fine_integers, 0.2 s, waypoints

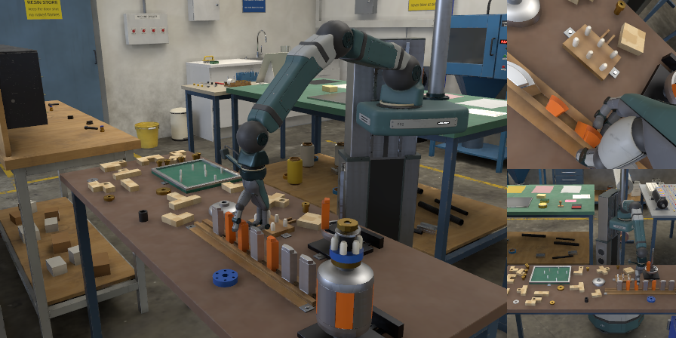R 423 -529 76, 28 -54 -80, -37 71 -60, 21, tips 15 37 124, 23 71 99, 5 74 104. Base. Camera 1526 -570 569, -95 7 -29, 8 100 -2
42330,-52932,7577,-6711,27635,-9269,2070,1501,3682,12426,2323,7116,9860,463,7389,10371,0,0,0

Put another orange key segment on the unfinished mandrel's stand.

42315,-52905,7587,-6711,27634,-9268,1442,1701,4682,12126,2329,7049,9848,461,7321,10362,-14,0,3
